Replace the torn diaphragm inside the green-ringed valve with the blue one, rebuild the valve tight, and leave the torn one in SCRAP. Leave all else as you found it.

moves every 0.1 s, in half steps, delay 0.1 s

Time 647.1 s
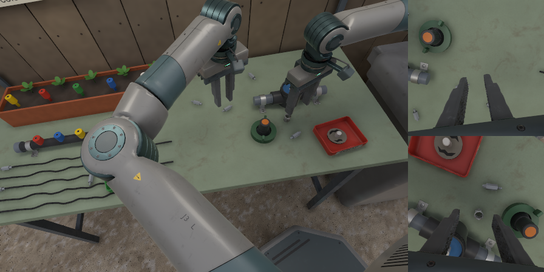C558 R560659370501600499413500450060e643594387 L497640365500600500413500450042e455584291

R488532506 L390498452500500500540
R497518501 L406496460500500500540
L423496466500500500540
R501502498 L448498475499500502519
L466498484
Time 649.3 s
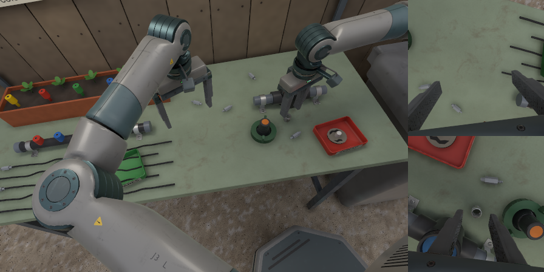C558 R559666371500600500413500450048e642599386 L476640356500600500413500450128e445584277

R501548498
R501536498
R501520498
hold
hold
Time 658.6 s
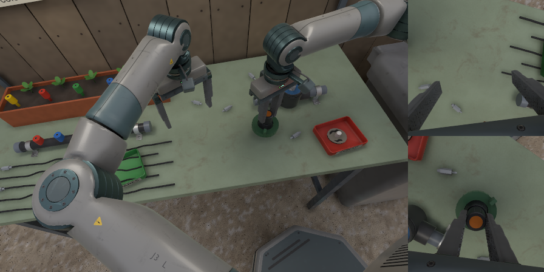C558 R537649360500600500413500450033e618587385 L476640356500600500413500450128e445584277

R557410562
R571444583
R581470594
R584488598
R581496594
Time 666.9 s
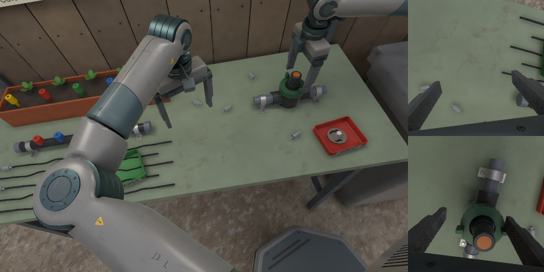C558 R562653396500600500528500404106e646590387 L476640356500600500413500450128e445585278

R375498529500474500500
R405498559499474502500
R441498578499474502500
R491500584501474503500
R534500578502474501500e506498501
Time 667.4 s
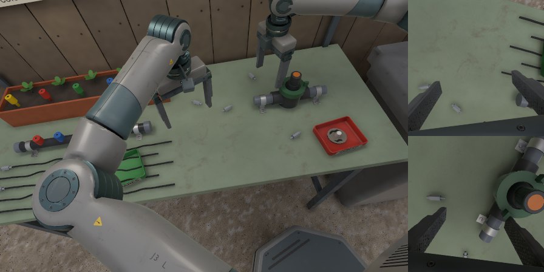C558 R543653407500600499546499411106e626590386 L476640356500600500413500450128e445584278

R576500559504474502500e557494505
R603500536502474501500
R610500497502472501500
R600498466500472500500
R569498429500472500500
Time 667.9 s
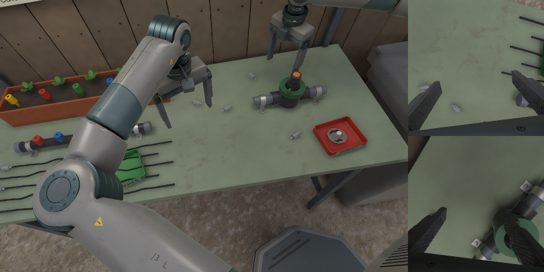C558 R561654413500600500563500422106e643590387 L476640356500600500413500450128e445585277

R535498408500474500500
R495500404500476500500
R468500414498478499500
R456500435498484499500
R462498455498488499500
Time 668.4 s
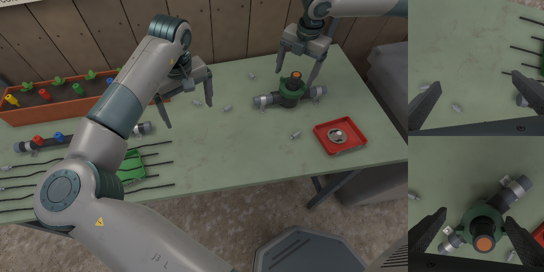C558 R562654396499600500575501434106e647591387 L476640356500600500413500450128e445585278

R491498472
R520498481e516496499
R529498490
hold
hold
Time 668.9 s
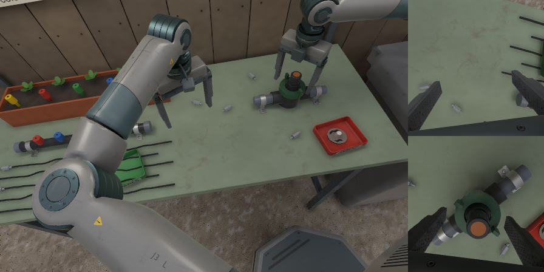C558 R563654392499600500577501436106e648590387 L476640356500600500413500450128e445584277

R501498498500500500466
hold
hold
hold
hold
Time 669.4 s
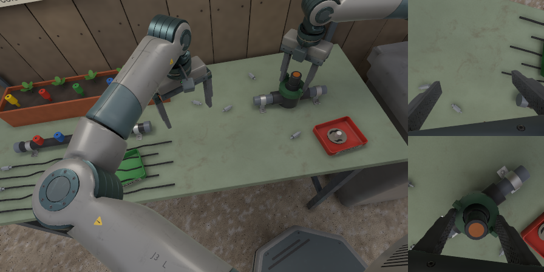C558 R563654392499600500577501436072e648590387 L476640356500600500413500450128e445584277

hold
R501498498500526500500
R501498498500552500500
R501498498500572500500
R501498498500576500500
R501498498500566500500
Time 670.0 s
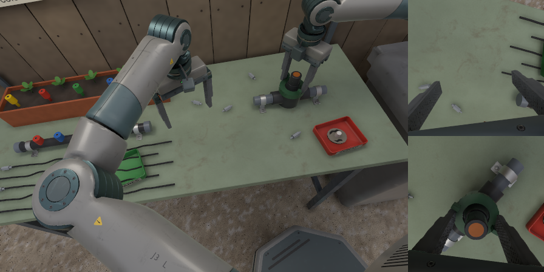C558 R563654392499600500556500417072e648591387 L476640356500600500413500450128e445584277

R501498498500552500500
R501498498500542500500
R501498498500538500500
R501498498500536500500e493494501
R501498498500536500500
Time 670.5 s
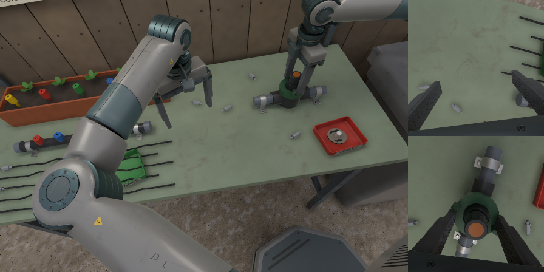C558 R563654392500600500522500402072e648591387 L476640356500600500413500450128e445584277

R501498498500534500500
R501498498500536500500
R501498498500536500500
R501498498500536500500
R501498498500536500500
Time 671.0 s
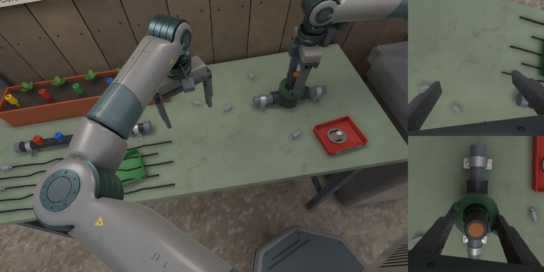C558 R563654392500600500497500400072e648591387 L476640356500600500413500450128e445585278

R501498498500496500500
hold
hold
hold
hold
